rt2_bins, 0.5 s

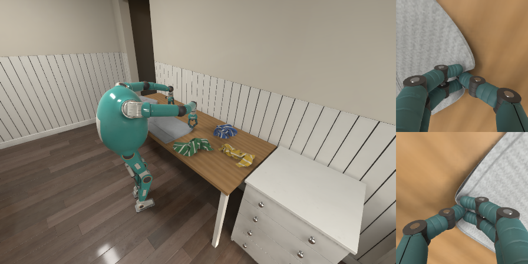R 571 -84 839, 0 0 -100, -85 52 -1, 0, tips 0 -5 142, 12 6 144, -12 8 145. L 578 432 843, 1 -1 -100, 90 44 0, 0, tips 0 5 142, 12 -7 144, -12 -5 144. Base. Camera -194 -1309 1666, 48 70 -52, 84 -54 5

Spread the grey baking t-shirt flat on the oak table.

0 127 128 127 128 128 128 255 128 128 128 128 128 128 128 128 128 128 128 127 128 128 128 255 128 128 128 128 128 128 128 128 128 128 128 128
